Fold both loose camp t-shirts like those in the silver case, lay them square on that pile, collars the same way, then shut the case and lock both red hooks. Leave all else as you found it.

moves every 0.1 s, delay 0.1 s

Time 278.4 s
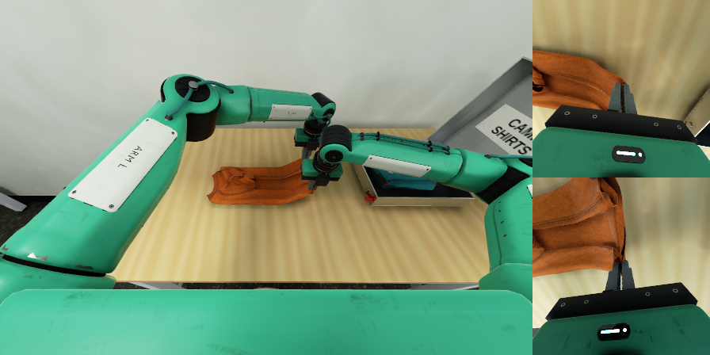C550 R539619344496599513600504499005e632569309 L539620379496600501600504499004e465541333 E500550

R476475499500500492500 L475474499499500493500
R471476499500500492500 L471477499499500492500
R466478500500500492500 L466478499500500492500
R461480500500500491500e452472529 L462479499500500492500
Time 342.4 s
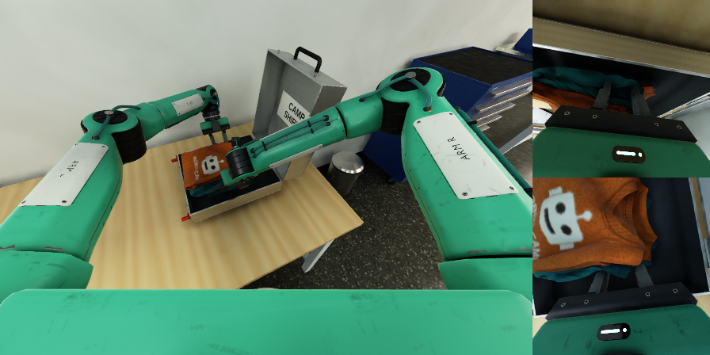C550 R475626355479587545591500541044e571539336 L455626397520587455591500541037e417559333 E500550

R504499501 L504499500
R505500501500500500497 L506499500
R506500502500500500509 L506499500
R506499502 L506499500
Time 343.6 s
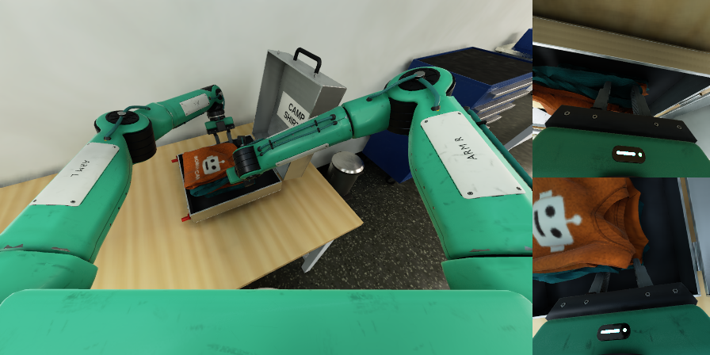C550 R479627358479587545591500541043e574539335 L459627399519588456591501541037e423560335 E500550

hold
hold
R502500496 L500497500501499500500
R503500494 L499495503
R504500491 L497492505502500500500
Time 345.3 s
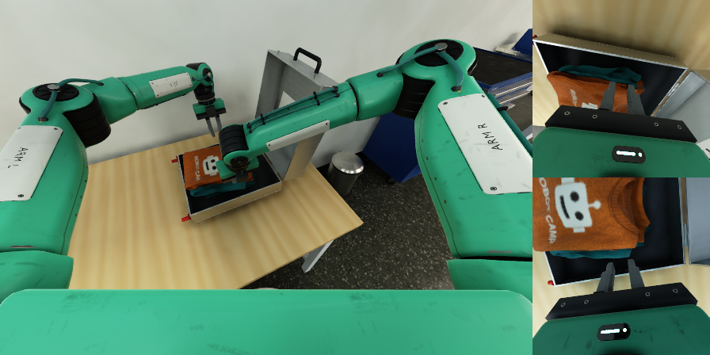C550 R478613346489595531591497541021e572529334 L451610404512598482591497542019e406544330 E500550

R486483495498501495496 L489486492505500498500
R486483495498500494500 L488487491504500498500
R486483495497500494500 L487487491504500497496
R486485495498500495500 L489488491504500497500
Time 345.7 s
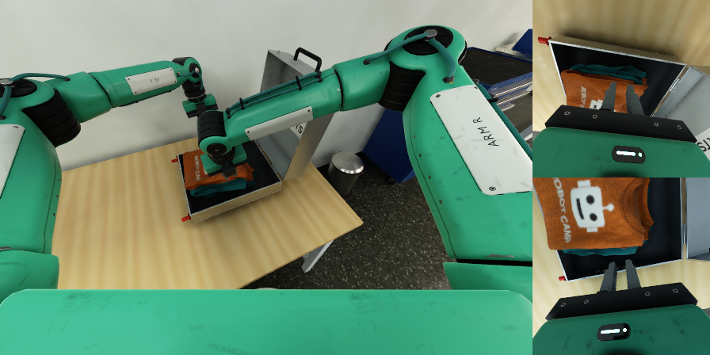C550 R472606344497596527591491541017e563524333 L446604401514598489590491542015e396540325 E500550

R488487496499500496496 L490491491503500497500
R491490497499500497500 L493493493
R494493498499501498500 L495495494501500498500
R497496498
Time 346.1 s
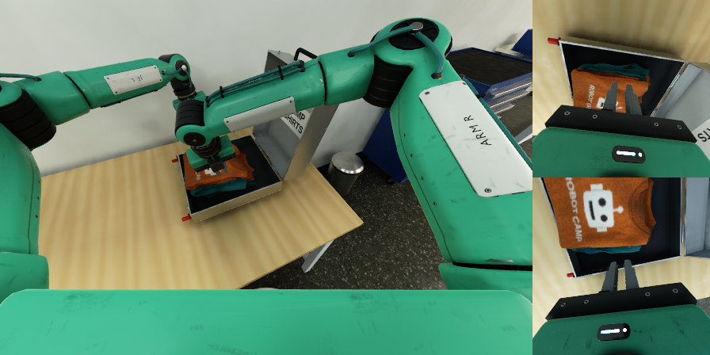C550 R467601343503597525590487541013e556522332 L442601398518598493590486541015e388538320 E500550

R499498499500500499500 L500498498
R501499499
hold
hold
hold
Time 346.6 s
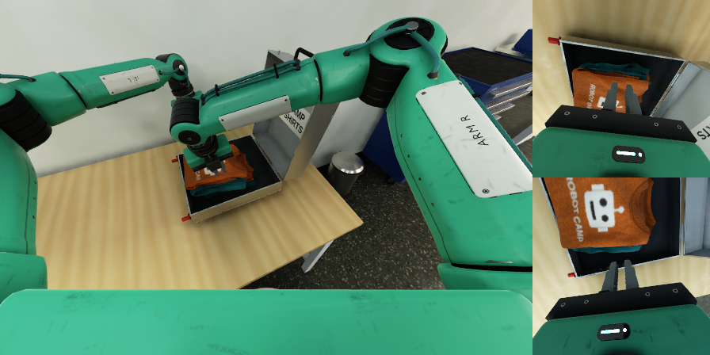C550 R466601343504597525590486541013e554522331 L441601397519598493590485541015e386538319 E500550

hold
L501499500
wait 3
R502499499 L502498499
R504499500 L505498500 B500501502
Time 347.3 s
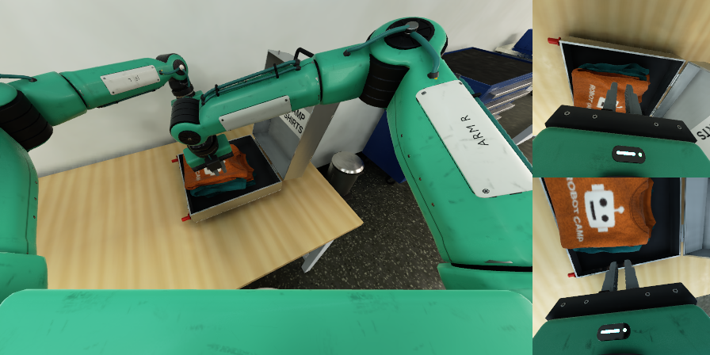C550 R466601343504597525590486541013e554522331 L442601398519598493590485541015e386538319 E500550

R507499501500501500500 L509499501500501500500 B500501505
R510499501500502500500 L513499502500502500500 B499502508
R513499502500503500500 L517499504500502500500 B499503511
R516499503501503500500e513497500 L521498504500503501500 B499504513
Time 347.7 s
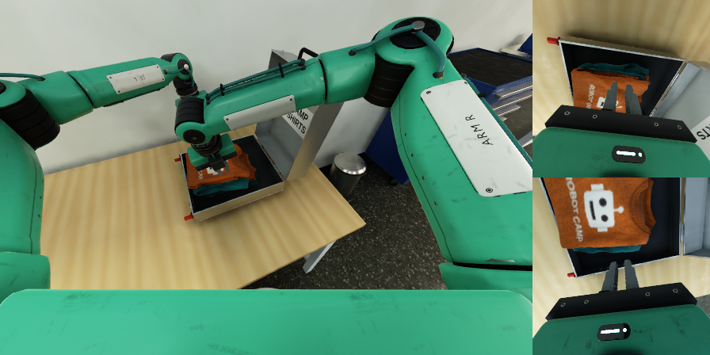C550 R469601344504597524591486539013e557522331 L446601399519598493591485540015e389538321 E500550

R518499503501503500500e515497500 L523499505500503501500 B499504515
R521499503500503500500e518498500 L527499506500503500500 B499504517
R523499503500504500500 L530499506500504500500 B499505519
R524499504500504500500 L533499506500504500500 B499505520
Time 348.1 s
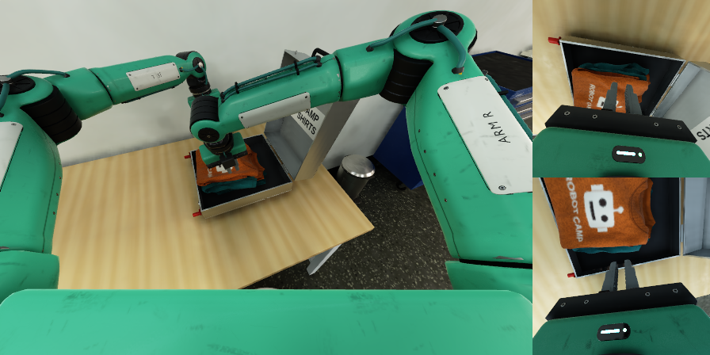C550 R477600346506597525593486535013e563520331 L456600402518598492592486536015e398538326 E500550

R525499504500504500500 L535499506500504500500 B499506521
R527499503500505500500 L536499506501504500500 B499506523
R528499502500505500500 L537498505501505500500 B498506524
R528499501500505500500e524498497 L537498505500505500500 B498506524
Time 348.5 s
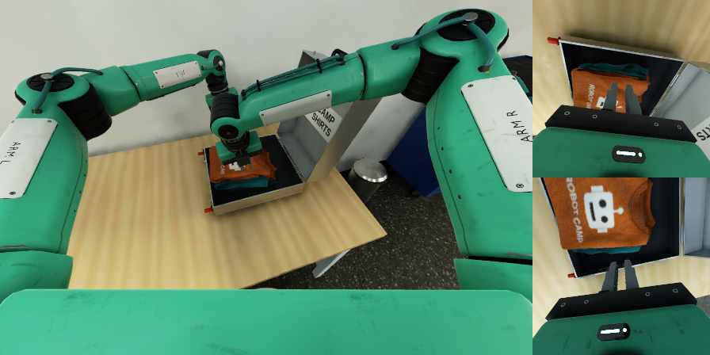C550 R487600347507597525595486529013e573520330 L470600405518598491594486530015e410539331 E500550

R529499501500505500500e524498496 L538499504500505500500 B499506524
R528499502500504500500e524499496 L538499503501505500500 B499506523
R527500502500504500500e523500496 L536500503501504500500 B498506523
R526499500500505500500 L535499502500504500500 B498506522
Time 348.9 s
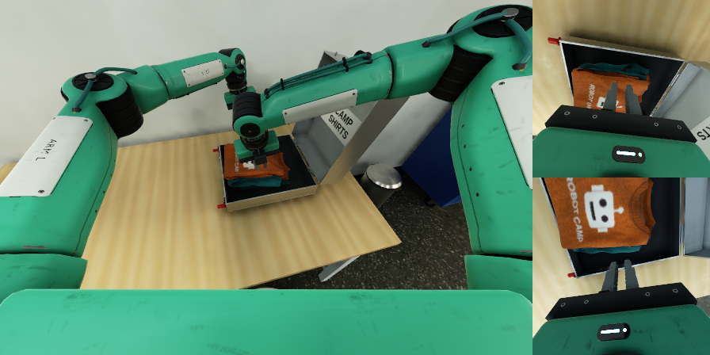C550 R499601349508597524596486522013e583518329 L486600407517598490596486522015e425541335 E500550

R524499499500504500500 L532498501500504500500 B499506521
R522499500500504500500 L530498500500504500500 B499505519
R520499500500504500500 L527500500501503500500 B499504518
R518499499500503500500 L525500499501503500500 B499504516
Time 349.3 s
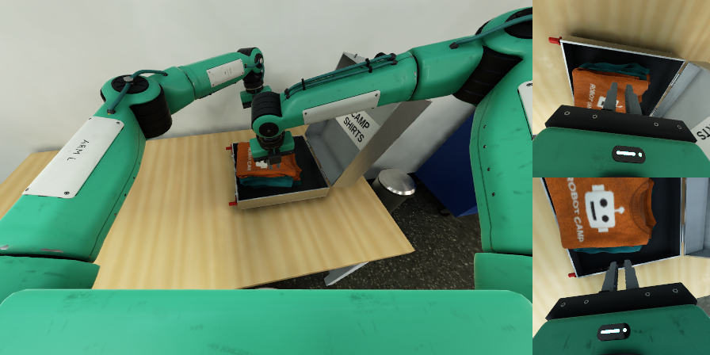C550 R509601349510597523598486516013e592518327 L499600408516598488598486517015e439542336 E500550

R515499498500502499500 L520498499500503500500 B499504513
R512499498500502499500 L516499499 B499503511
R509499499500502500500 L512499498500501500500 B500502509
R507500499 L509499498501501500500 B500501506
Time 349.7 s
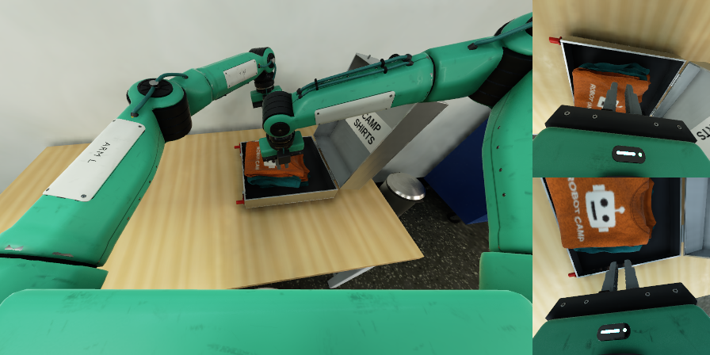C550 R515600349511597523598486513013e597518325 L508600409516598487598486514015e449544336 E500550

hold
R501499498 L501499498
hold
L499499498
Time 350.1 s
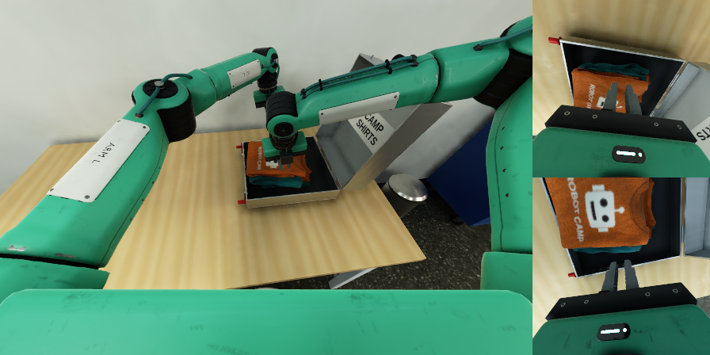C550 R516601349511597523598486512013e598519325 L509600409516598488598486513015e451544335 E500550

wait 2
R493499500500501497503 L494499496501500497500
R486499502500501494507 L488499493502501494505
R475499505499502490500 L478499491503502491500
R469499506499503487504 L474499488503502488504
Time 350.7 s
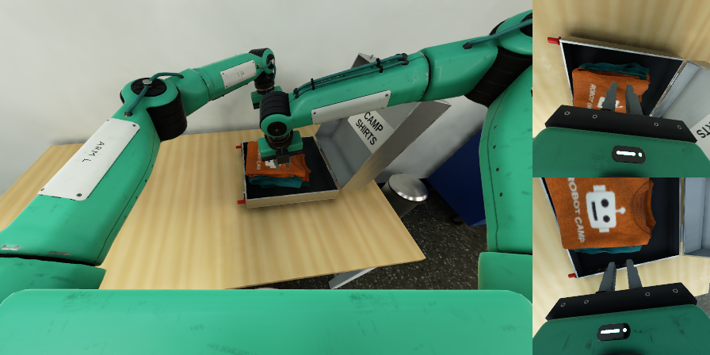C550 R514600350515596523598482511020e593518326 L507600408519598489598482512020e443543336 E500550

R467499507499503485500 L473499487503502485500
R468499507499503485504e436501507 L473499486503502484504
R469499508499503485500e436504503 L474499487503502485500
R470499508500503485503e437508500 L475500487503502485504
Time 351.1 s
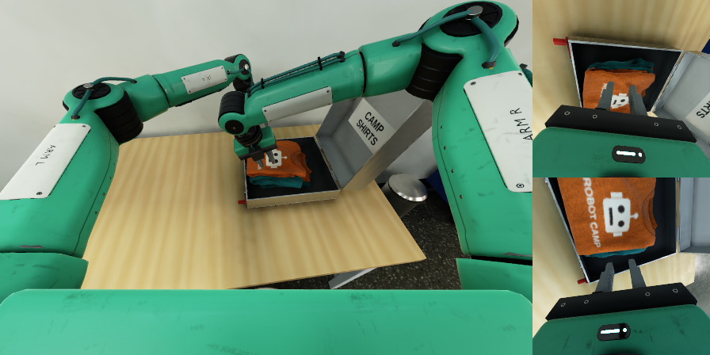C550 R501601353535591520592463508028e569518330 L497601403538592493592463508028e417546333 E500550

R471504508500503485500e439515498 L476505488502502485500
R472509508500503485503e440521496 L476509489502501485500
R474514508500503485500e441526493 L478514489501501485500
R476516508500503487500 L480516490501502486504
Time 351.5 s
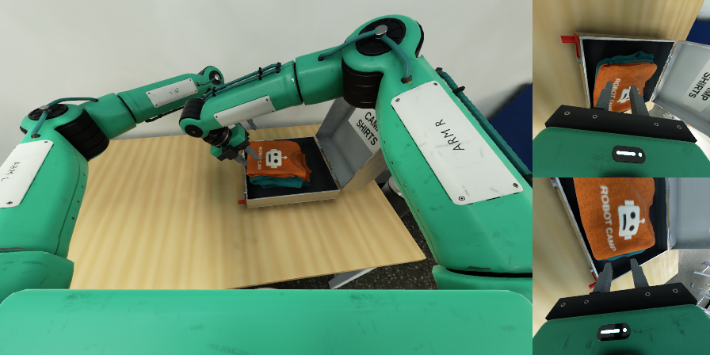C550 R488603357556581517582443504034e542523330 L486603398557582496582443504032e397554327 E500550

R482514505501502490500 L485515492501502489500
R489510503501501493500 L490510494501501492500
R496505501501500496500 L496504496
R499501500
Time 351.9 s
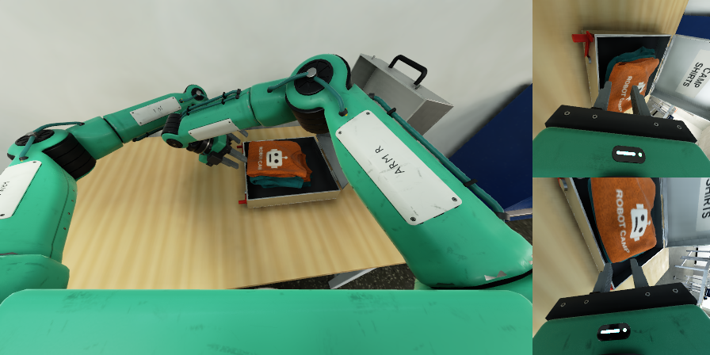C550 R480609360569571515571430501034e525533326 L479609395570571496571430501036e388564321 E500550

R501499500500500500500 L502499499500500500500
hold
R501499499
hold
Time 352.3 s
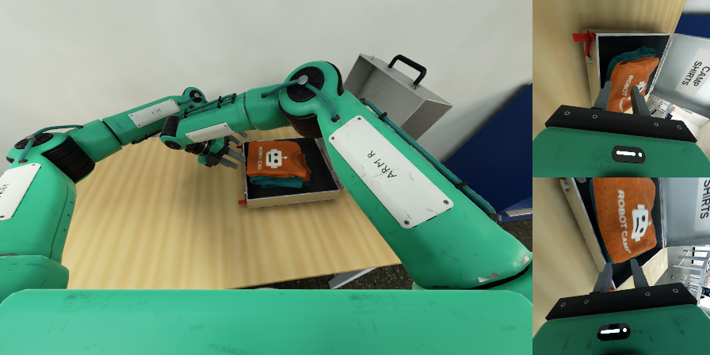C550 R479609360570570514571429501034e523534325 L479609395571571496571429501036e387564320 E500550

R503501499 L502501499
R504503500 L503502499
R505504500 L504503500
R505504500 L505503500
